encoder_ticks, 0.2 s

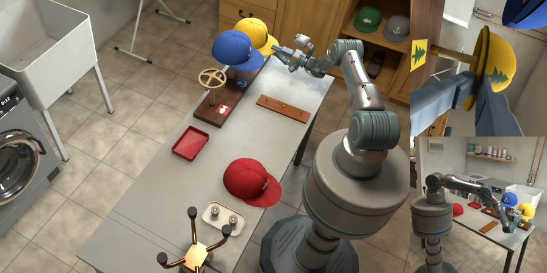R joints 50 89 59 118 80 -61, 683 -451 146, 98 19 10, -9 -2 100, 5. Torso joints 323. Base. Camera -69 923 1422, 40 -45 -80, -75 -66 0
2623,3056,2719,3387,2958,1349,5,323,0,0,2048

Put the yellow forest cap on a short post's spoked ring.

2623,3055,2721,3387,2958,1349,19,323,0,0,2048
